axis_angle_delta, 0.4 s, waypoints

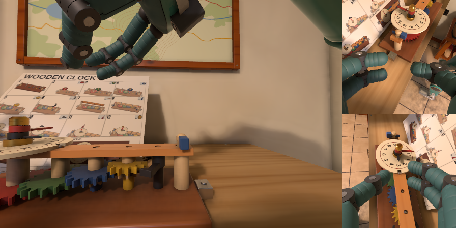R 341 83 189, 24 79 -57, 96 -12 24, 22, tips 0 -20 145, 12 19 147, -12 19 147. L 317 392 166, 37 -73 -57, -89 -45 1, 27, tips 0 23 130, 12 -21 130, -12 -22 131. Base. Camera 197 -6 121, 100 -6 2, -6 -100 0

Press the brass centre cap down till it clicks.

done
